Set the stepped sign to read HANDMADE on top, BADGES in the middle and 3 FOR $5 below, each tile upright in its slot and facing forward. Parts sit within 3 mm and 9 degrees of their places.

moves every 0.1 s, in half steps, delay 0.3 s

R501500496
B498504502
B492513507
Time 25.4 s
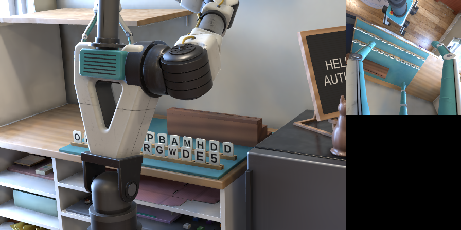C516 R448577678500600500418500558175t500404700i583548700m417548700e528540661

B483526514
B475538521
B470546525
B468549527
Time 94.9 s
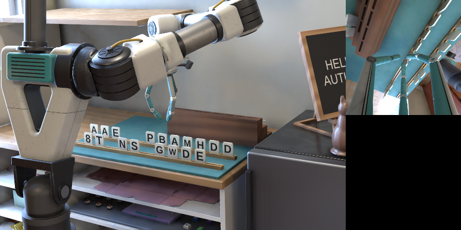C516 R484630700499600502448501415021t500483700i515508700m485509700e540542628

hold
hold
hold
hold
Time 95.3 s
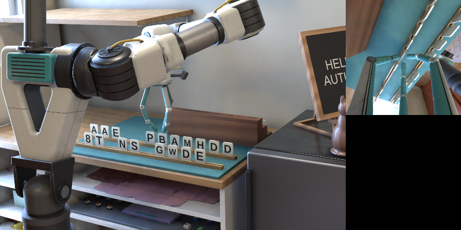C516 R481636694500600500448500415021t500483700i515508700m485509700e541543627

hold
hold
R501500498
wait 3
R500514500
R499528502t500503500i498499500m503498500
R500542500t500505500i496498500m504497500
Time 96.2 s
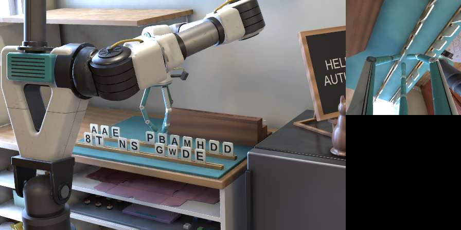C516 R482636694500600500448500415021t500483700i515508700m485509700e541544628

R500544500t500505500m504497500
R501536498t500505500i496497500m505497500
R501526498t500505500i496497500m505498500
Rt500505500i496497500m505498500
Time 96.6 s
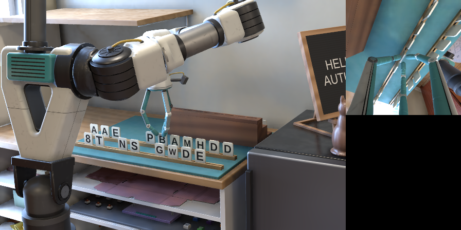C516 R481640694500600500448500415014t500487700i512507700m488507700e540545629

R503508497t500501500i495498500m505497500
Ri501500500m505496500
Rt500506498i495496498m505496498
R500498497t500514495i489492495m510492494
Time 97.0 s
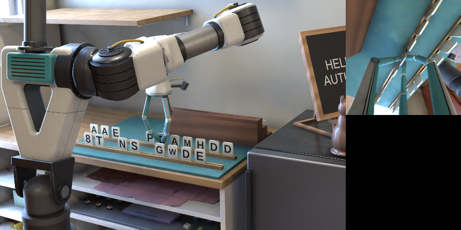C516 R481644694500600500448500415005t500491700i508505700m493505700e540548630

R500492497t500519492i480488490m518488489
R500478497i480488490m519487489e493486505
R501462498500498500500e493480502
R507434498500492500500t500516494m517487491
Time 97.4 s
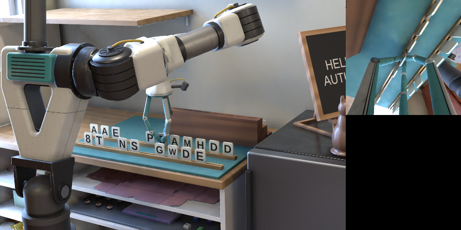C516 R482644694500600500448500415001t500492700i506504699m496504699e540548630

R513408500500482500500
R533390504500460500500
R550388508500436500500
R575410513500406500500
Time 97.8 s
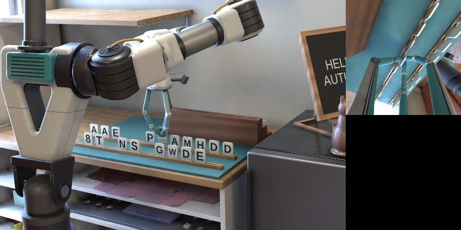C516 R482637694500600500450500413000t500493699i505504699m497504699e540545629

R591440516500382500500
R607468519500366500500e519522477
R613486521500358500500e517528483
R615496521500356500500e514526486
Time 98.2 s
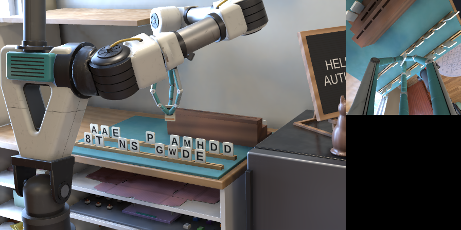C516 R490621696500600500486500401000t500493699i505504699m497504699e542540623

R614498520501354498500
R614500520501354498500
R614500520501352498500
R615502521500352500500
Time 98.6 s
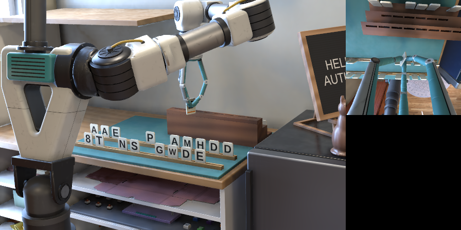C516 R508618700499600500559500420000t500493699i505504699m497504699e546543618

R614500520500352500500e498520514
R613500521501354498500e496516517
R611500520501358498500e492514525
R600506518501370498500
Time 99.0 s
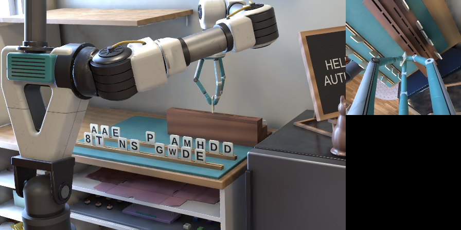C516 R527618704500600499599500489000t500493699i505504699m497504699e548547615

R586514515501386498500
R565532510501414498500m516486491
R545548506501442498500
R524548502500468500500
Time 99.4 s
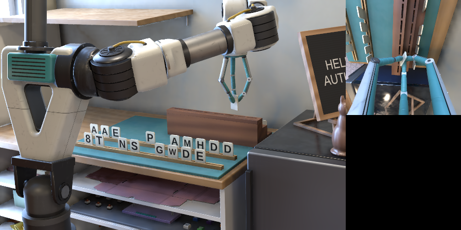C516 R544618708500600500579501561000t500493699i505504699m497504699e548549616

R511540499
R504524498501494498500
R501514496
hold
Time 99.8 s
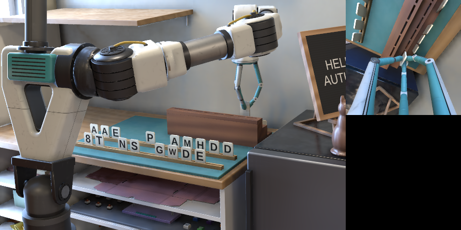C516 R551625710500600500555501583000t500493699i505504699m497504699e548553618

hold
Ri480489490
R500500497
hold
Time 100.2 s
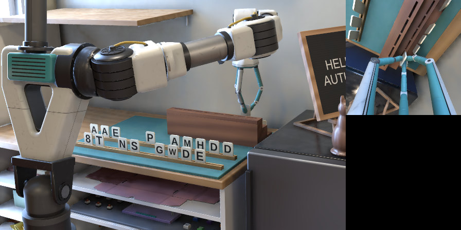C516 R552627710500600500554500584000t500493699i505504699m497504699e548555618

Ri482488491
R500502494500502503500
R499504492500504503500
R501508490500504503500
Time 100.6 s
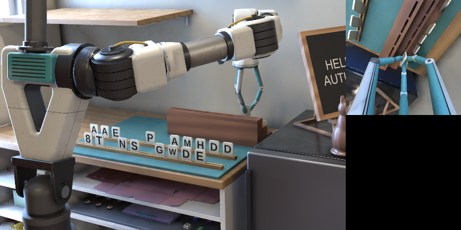C516 R552627710500600500554500584000t500493699i505505699m497504699e548555618

R501512493
R501514496
R501516496
R501516496
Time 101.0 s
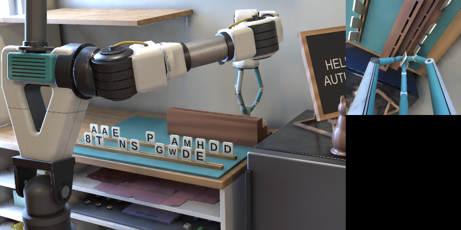C516 R552628709499600500556500583000t500493699i505504699m497504699e548555617

R501516496
R500514497i481489490m516486491
R500514497
R500512497t500508497i490494496m508493496
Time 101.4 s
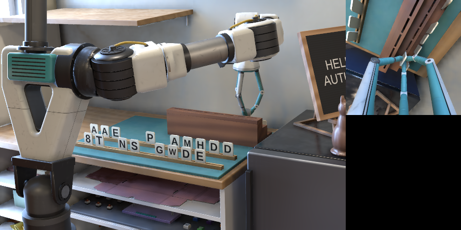C516 R552631709499600500556501583000t500493699i505504699m497504699e549556617

Rt500501500i500500501m501500500
Rt500499500i501500500m499500500
Rt500499500i501500500m499501500
Rt500498499i502500499m498500499
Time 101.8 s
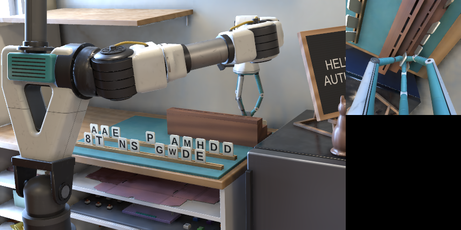C516 R552633709499600500556501583001t500492699i505505699m496505699e549557617

Rt500498500i502501500m498501500
Rt500495500i505502500m494502500
hold
Rt500498500m495501500
Ri502500500
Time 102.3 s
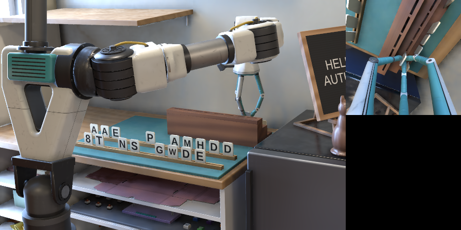C516 R552633709499600500556501583006t500489699i507506699m494506699e549558617

hold
Rt500499500
hold
Rt500499500
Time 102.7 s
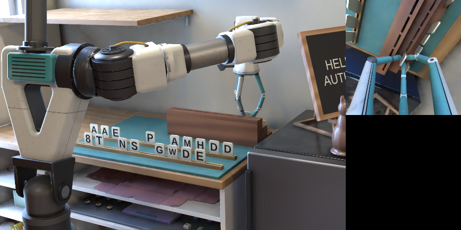C516 R552633709499600500556501583015t500486699i512508699m488508699e549558617

Rt500498501
hold
hold
hold
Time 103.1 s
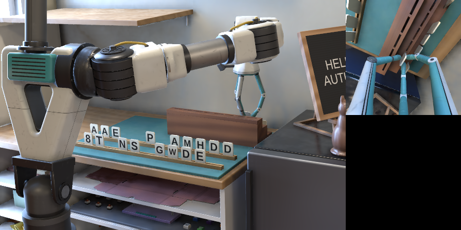C516 R552633709499600500556501583016t500486699i512507699m488508699e549558617

R501498498
R501486498
R500472497502502501500t500496500i502501500m498501500
R493450496502506501500t500497500
R483440499503514503500t500499499
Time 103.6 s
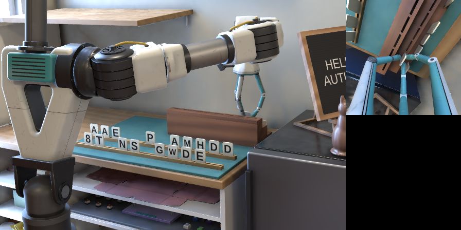C516 R552633709499600500556501583016t500486700i512507699m488508699e549558617

R457450501505530504500t500501500m499500500
R432468503508548509500e497488503
R398486506510574513500
R370496508512594520500
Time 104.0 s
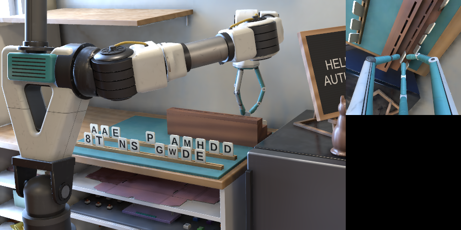C516 R551627709498600501558500581021t500482700i514508699m486509699e549555617

R348498510512610526500
R334500512510620532500
R328500512508624538500e497506510
R325500512507624542500e493502518
